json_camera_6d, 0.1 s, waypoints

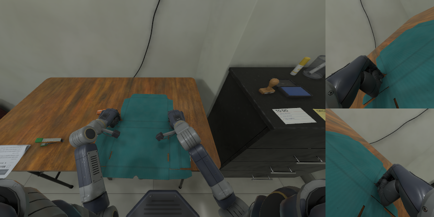R 43 70 659, -8 31 95, -18 -94 29, 0, tips 21 44 80, 17 48 125, 7 43 75, -10 40 66, -22 39 60. L -248 62 665, 6 31 95, -14 94 -30, 0, tips 21 -44 80, 17 -48 124, 6 -44 75, -10 -40 66, -23 -39 60. Base. Head 0 48. Camera 548, 0 -67 -74
{"right": {"position": [0.043, 0.070, 0.659], "rotation": [-0.981, 0.146, -0.130, -0.179, -0.939, 0.295], "gripper": 0.000, "thumb": [0.021, 0.044, 0.080], "index": [0.017, 0.048, 0.125], "middle": [0.007, 0.043, 0.075], "ring": [-0.010, 0.040, 0.066], "little": [-0.022, 0.039, 0.060]}, "left": {"position": [-0.248, 0.062, 0.665], "rotation": [0.988, 0.117, -0.100, -0.142, 0.945, -0.296], "gripper": 0.000, "thumb": [0.021, -0.044, 0.080], "index": [0.017, -0.048, 0.124], "middle": [0.006, -0.044, 0.075], "ring": [-0.010, -0.040, 0.066], "little": [-0.023, -0.039, 0.060]}, "base": [0.000, 0.000, 0.000], "head": [0.001, 0.838]}

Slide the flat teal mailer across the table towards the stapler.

{"right": {"position": [0.024, 0.097, 0.637], "rotation": [-0.981, 0.142, -0.128, -0.175, -0.939, 0.295], "gripper": 0.000, "thumb": [0.021, 0.044, 0.080], "index": [0.018, 0.046, 0.124], "middle": [0.007, 0.043, 0.075], "ring": [-0.010, 0.040, 0.066], "little": [-0.022, 0.039, 0.060]}, "left": {"position": [-0.267, 0.093, 0.638], "rotation": [0.987, 0.121, -0.105, -0.147, 0.944, -0.296], "gripper": 0.000, "thumb": [0.021, -0.044, 0.080], "index": [0.017, -0.048, 0.124], "middle": [0.006, -0.044, 0.075], "ring": [-0.010, -0.040, 0.067], "little": [-0.023, -0.039, 0.060]}, "base": [0.000, 0.000, 0.000], "head": [-0.002, 0.839]}
